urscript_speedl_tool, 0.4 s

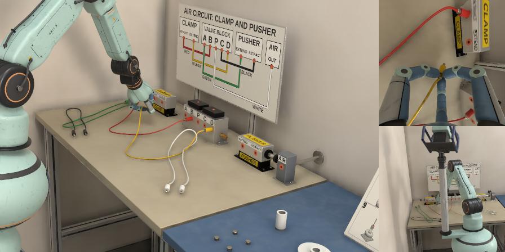R -128 619 1885, 30 80 53, 95 -30 -9, 9, tips 0 -14 132, 9 5 132, -11 5 132. Base. Camera 671, 2 34 94, 100 -4 0

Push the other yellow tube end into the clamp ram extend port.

speedl(in_tool([0.061, -0.015, -0.012, -0.30, 0.15, 0.34]), a=5)
rq_move(255)
set_thumb([0.000, 0.000, 0.000])
set_index([0.000, 0.000, 0.000])
set_middle([0.000, 0.000, 0.000])
set_base([0.000, 0.000, 0.000])
